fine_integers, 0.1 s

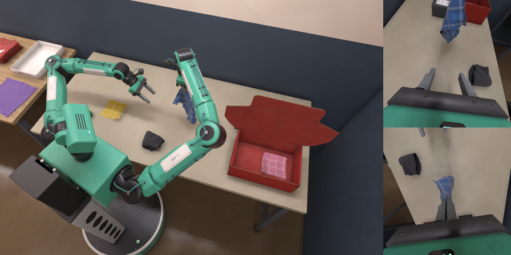R 592 -154 1110, -1 1 -100, 96 27 -1, 3. L 531 36 995, 17 -68 -71, -97 -26 1, 60. Base. Camera -82 -613 2019, 46 28 -84, 53 -85 1
59218,-15373,110988,-18949,-24903,-22,255,53093,3556,99467,20182,-15438,8141,5985,0,0,0

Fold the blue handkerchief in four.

59214,-15386,110994,-18952,-24901,-20,558,53091,3557,99468,20181,-15438,8140,5985,-4,17,-3
